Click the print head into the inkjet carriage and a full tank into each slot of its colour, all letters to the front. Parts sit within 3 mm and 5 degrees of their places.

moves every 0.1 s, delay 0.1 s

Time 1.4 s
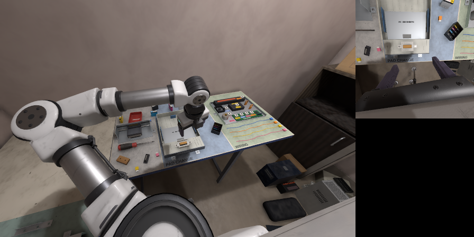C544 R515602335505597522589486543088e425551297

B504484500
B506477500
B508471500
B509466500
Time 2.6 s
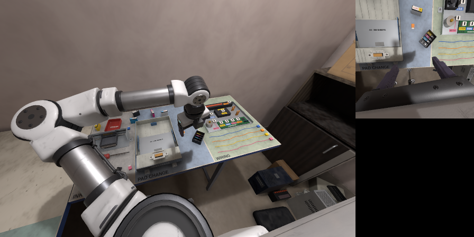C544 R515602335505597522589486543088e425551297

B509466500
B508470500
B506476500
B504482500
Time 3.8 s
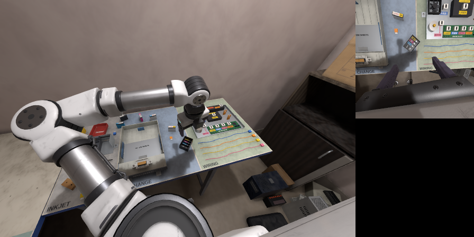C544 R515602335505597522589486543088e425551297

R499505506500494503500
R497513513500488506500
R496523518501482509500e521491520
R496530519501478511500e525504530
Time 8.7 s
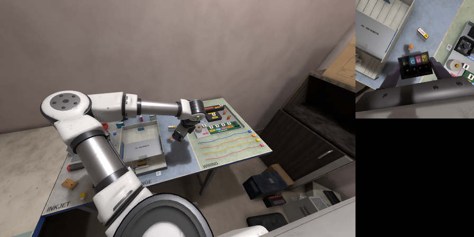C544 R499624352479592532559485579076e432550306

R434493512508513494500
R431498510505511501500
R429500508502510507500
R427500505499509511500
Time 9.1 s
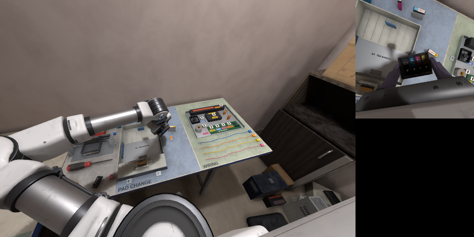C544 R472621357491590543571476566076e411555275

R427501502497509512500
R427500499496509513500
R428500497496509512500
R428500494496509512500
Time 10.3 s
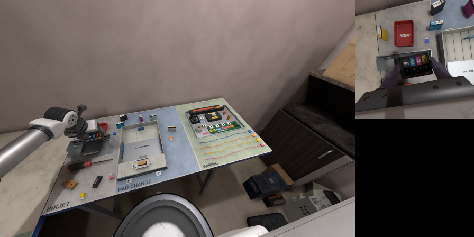C544 R389621345484590541595502532076e406560232

R477515488502505499500
R491511495500503500500
hold
hold
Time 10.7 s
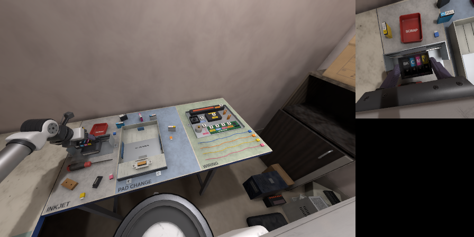C544 R380626340489589544597500525076e406568226

R501500500
hold
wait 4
R498504503501501500500
R497508505
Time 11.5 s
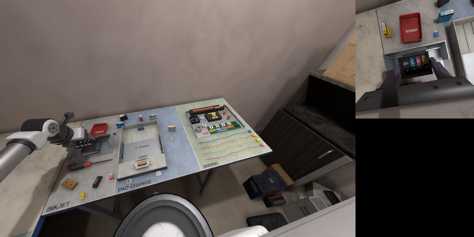C544 R380626340488589544597500525076e406568226

R498514504501501501500
R500516502
R500516500
R500513500
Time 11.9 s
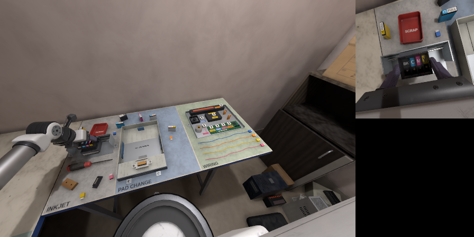C544 R379631342488588545597501524076e405571227

hold
hold
hold
hold
hold
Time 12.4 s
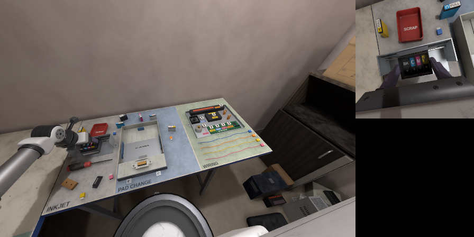C544 R379634342488588545597501524076e405572227

hold
R500504499
R501509499500499499500
R501512499
R500513500
R500517500
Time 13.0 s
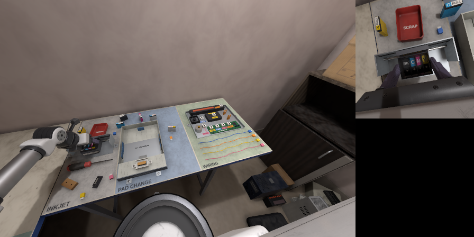C544 R379636342488588545597500525076e405573227

R501518500
R501519500
hold
hold
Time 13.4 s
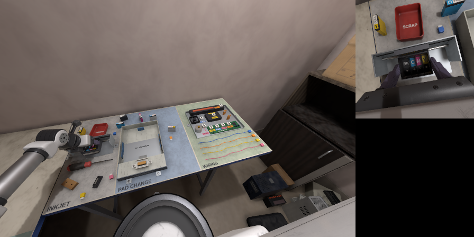C544 R379638342488588546597500525076e405575227

R500508499
R500503499
R500500499
R500498499
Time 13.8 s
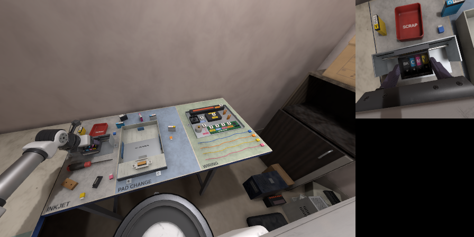C544 R379638341488588546597500525076e405575226

hold
hold
hold
R500500499499500500524
R500501499
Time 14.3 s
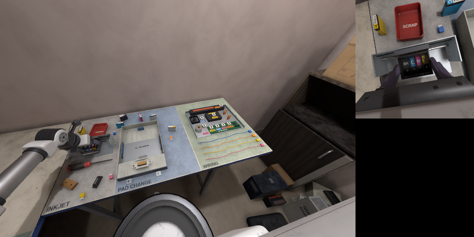C544 R379638341488588546597500525076e405574227

hold
hold
hold
hold
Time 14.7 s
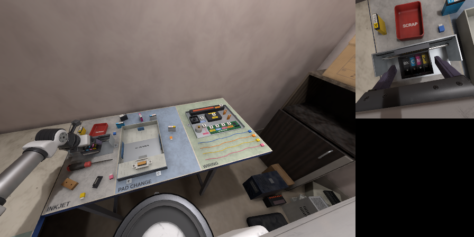C544 R379638341488588545597501525100e405574227

hold
hold
R500487500500500500460
R501473502500500501460
R505459510500499503460
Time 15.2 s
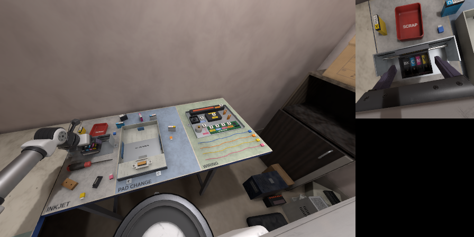C544 R379635341488588545597501525100e405573227

R512456521499499505500
R519462535499499506471
R525474546500499504500
R528487553502499502500
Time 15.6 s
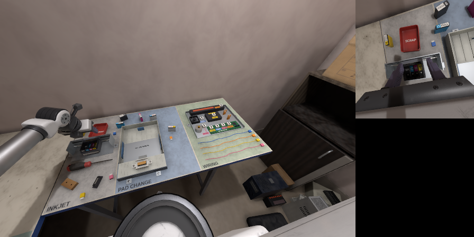C544 R385620351482588544596507526060e405563233

R529496555503500500500
R530505555504501499500
R529512553504501497500
R525524544505501497500
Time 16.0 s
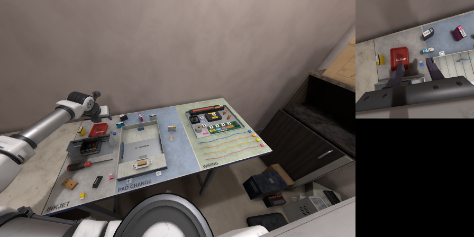C544 R397619373482586548596506526057e405561253

R519533533505501497500
R511533518
R504527508502501499500
R501515502
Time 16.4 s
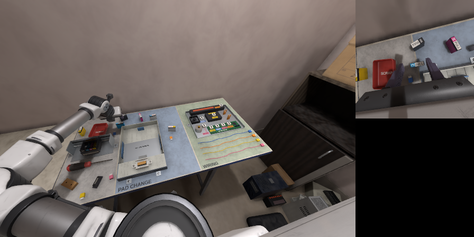C544 R404630385486584552597501525057e406569264

hold
R500501499
hold
hold
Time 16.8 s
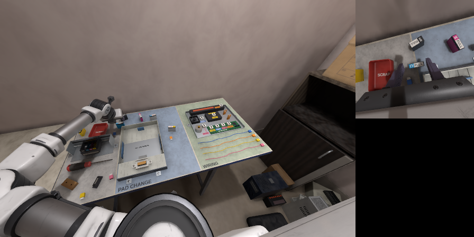C544 R404633385486584553597500525057e405572265

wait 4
R500508503
R499516505
R499521504
R499518502
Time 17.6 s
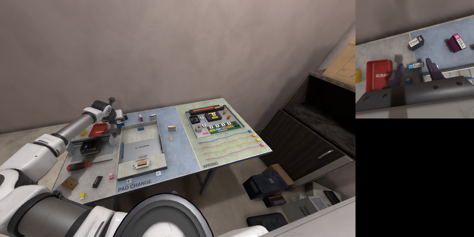C544 R404636386487584553597500525057e406574266

R500511500
hold
hold
hold
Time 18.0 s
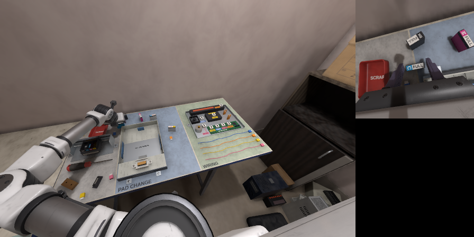C544 R404641387486584553597500525057e406576266

R500500500500500500460
R500500500500500499460
R500500500500500499460
R500500500500500500460
R500500500500500500490
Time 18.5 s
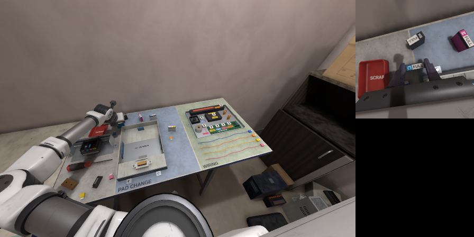C544 R404641387487584553597499525047e406576266

R500500500500500500490
R500500500500500500490
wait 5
R500486500499496499500
R499472499497490498500
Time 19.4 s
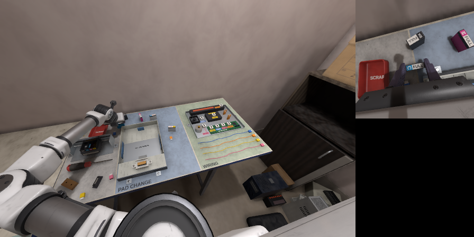C544 R404641386487584553597500525047e406576266

R497459495495481497500
R493457488494473496500
R487460477496467495500
R481467468498465495500
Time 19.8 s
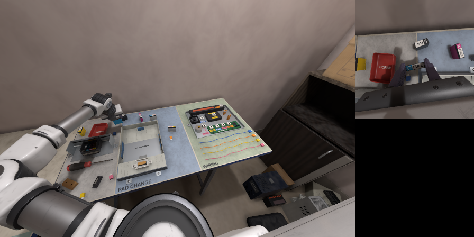C544 R402627384479587544588498547047e407566269

R477478460500464495500
R475488457500464495500
R474496454500465497500
R474499454500465499500
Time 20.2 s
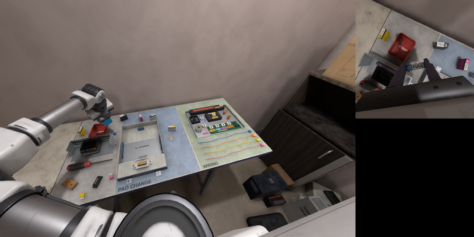C544 R394618370467590529555493583047e407557262

R475500455499465502500
R476500458496465504500
R477500461494467507500
R480501465493470509500
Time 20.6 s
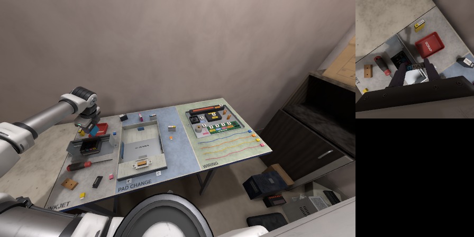C544 R383617352457590509510495599047e408553256

R485504473495478508500
R491506483498486506500
R495506492
R499503498500498501500
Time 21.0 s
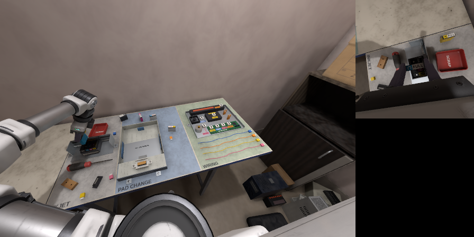C544 R377619340448585488477500597047e409550259

hold
hold
R500500500
hold
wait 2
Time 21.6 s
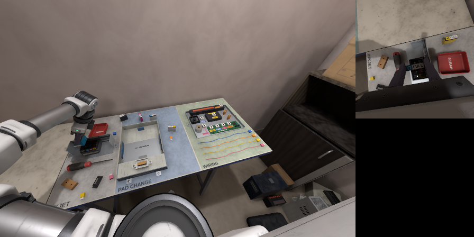C544 R376619340448584487475500597047e409551259

hold
R500503500
R501507501
R501512501
R500514501
R500514500
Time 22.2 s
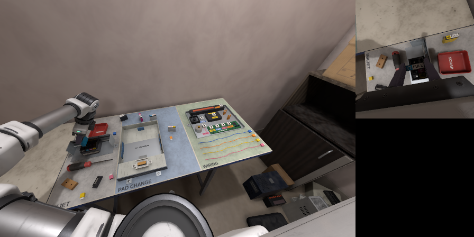C544 R377622340448584487475500597047e408552259

R500511500
R500507500
hold
hold
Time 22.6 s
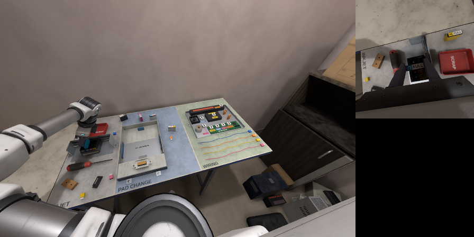C544 R377627340448584487476500597047e408554260

hold
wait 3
R500504500
R500508500
R500511500
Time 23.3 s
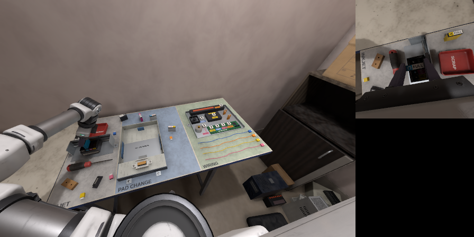C544 R377628340448584487475500597047e408554260

R501512500
R501514500
R500514500
R500517500
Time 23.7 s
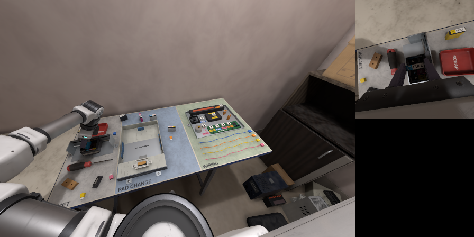C544 R376631340447584487475499597047e407556261

R500517500
R500514500
hold
R500514500500500499500
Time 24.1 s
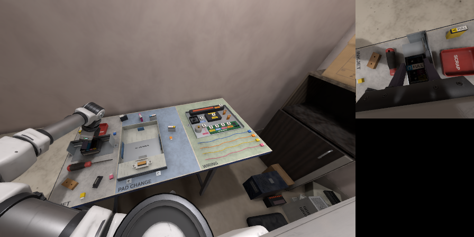C544 R376633341446583487475499597047e407558262

hold
hold
R500507500
R500502500
R501499500
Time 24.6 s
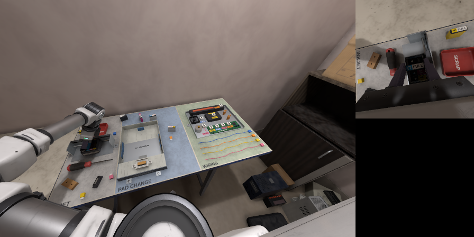C544 R376633340446583487475499597047e407558262

R501497500
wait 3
R501498500500500500510
R501499500
R501500500
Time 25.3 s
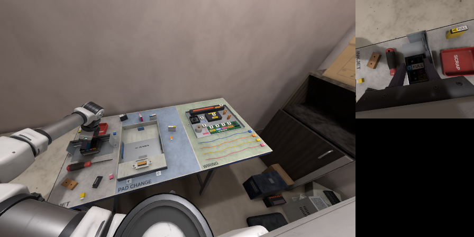C544 R377633340447584487475499597047e407557261

hold
hold
hold
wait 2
R500486501500503499500
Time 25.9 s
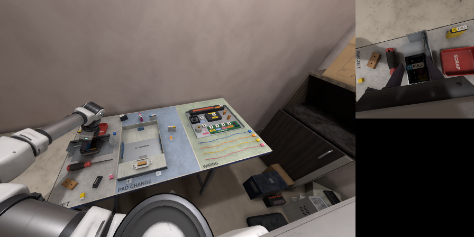C544 R377633340447584487475500597057e407557261

R501473504501508497500
R506466515506515494500
R511469528510521492500
R517478542512526492500
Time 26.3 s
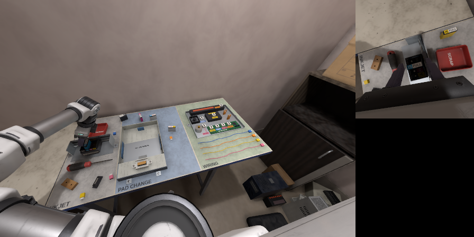C544 R378624342449586495486497599057e408553257

R520487550511528494500
R523495556507529497500
R524498561502529501500
R526500563499529504500
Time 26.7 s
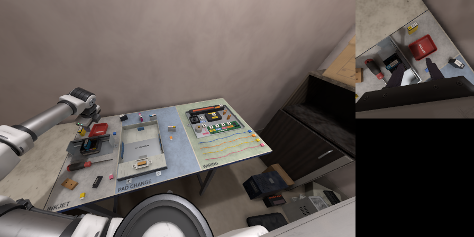C544 R386617361461589524522484596057e407556257

R526502563498528506500
R525506561496527507500
R523511558495526508500
R520523549497525509500
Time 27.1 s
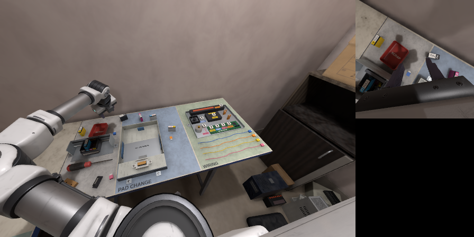C544 R396618386467587536559490580057e410560275

R515534537499523509500
R509535521501517506500
R503529508501510504500
R500517501501505502500
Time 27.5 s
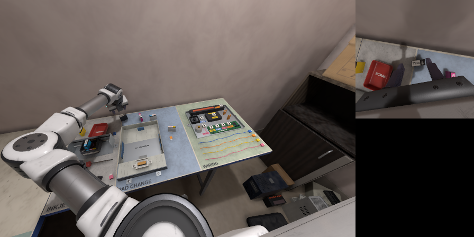C544 R403629402469585543581499559057e414567287

hold
hold
hold
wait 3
R500509502
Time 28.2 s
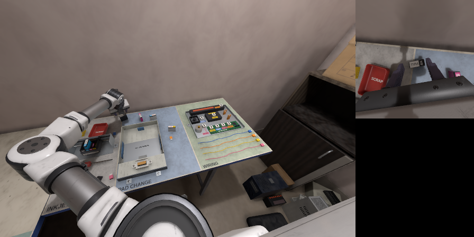C544 R403633402470584545584500555057e414570287

R500517504
R500522504
R499518502
R500512500
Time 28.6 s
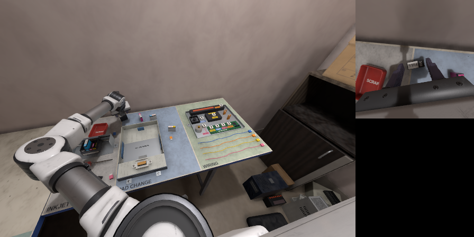C544 R403638404470584545583500555057e414573288

hold
hold
hold
R500499500500500500460
R500500500500500499460
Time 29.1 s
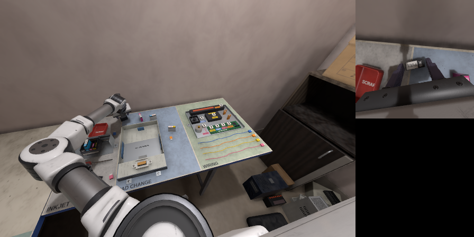C544 R403642404470584545583500555057e414574288

R500500500500500500460
R499500500500500500460
R500500500500500500490
R500500500500500500490
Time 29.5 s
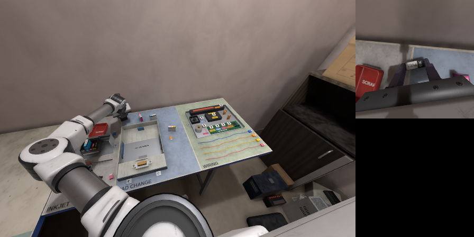C544 R403641404470584545583500555047e414574288

R500500500500500500490
R500500500
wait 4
R500487500499503500500
R499474499497507500500
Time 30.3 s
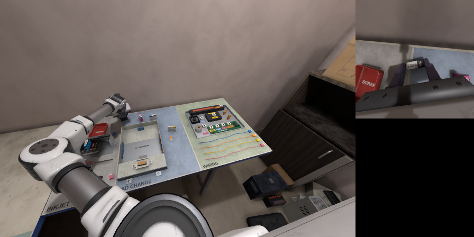C544 R403641404470584545583500555047e414574288

R497461495493516501500
R496459489490524502500
R491460480490529506500
R487467471491529510500
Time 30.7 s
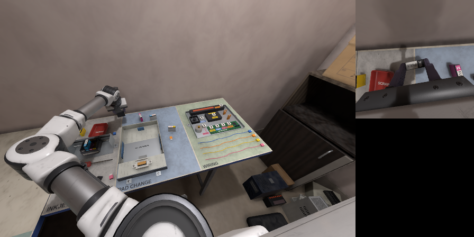C544 R402628402478587543593505537047e413568286

R483477463491529512500
R482485458490530512500
R481493455490530511500
R480497455490530509500
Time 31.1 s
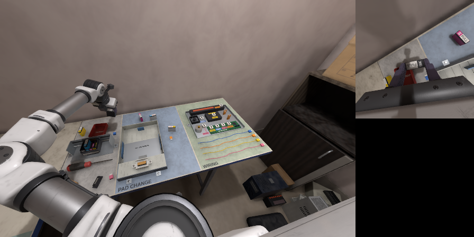C544 R396618388481589540597523496047e409561274

R480500455490530508500
R481501455490531507500
R482501456491531503500
R482501459491531496500
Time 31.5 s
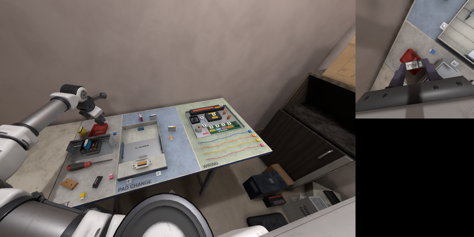C544 R388617370485592536583531453047e406560259

R483500464492529489500
R486501468493527483500
R488500471495525479500
R488501472497524477500
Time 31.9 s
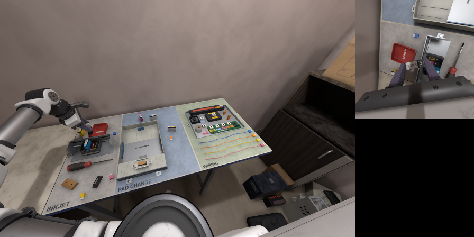C544 R381617354510596527560516421047e404566253

R488501472499523478500
R489502474501521481500
R491505480503516487500
R494508486503511492500
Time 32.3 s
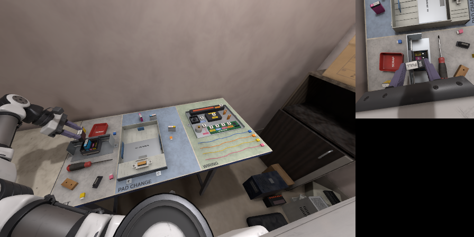C544 R376618343545588516534500406047e405573262

R497507493
hold
hold
hold
